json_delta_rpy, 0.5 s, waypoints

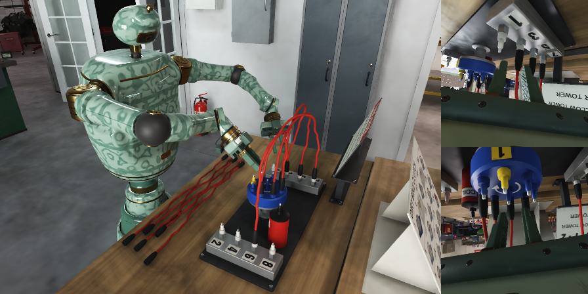R 558 -6 182, 76 0 -65, -9 99 -10, 24. L 546 232 128, 48 -58 -66, 80 60 4, 24. Base. Camera 897 -833 709, -45 77 -46, 87 50 -2

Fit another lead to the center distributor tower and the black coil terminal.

{"right": {"position": {"x": -74.4, "y": -94.3, "z": 7.6}, "rotation": {"roll": -17.0, "pitch": 23.5, "yaw": 17.0}}, "left": {"position": {"x": -60.8, "y": 14.2, "z": 29.1}, "rotation": {"roll": 24.1, "pitch": 10.9, "yaw": -6.4}}, "base": {"forward": -0.1, "left": 0.0, "turn_left": 0.0}}
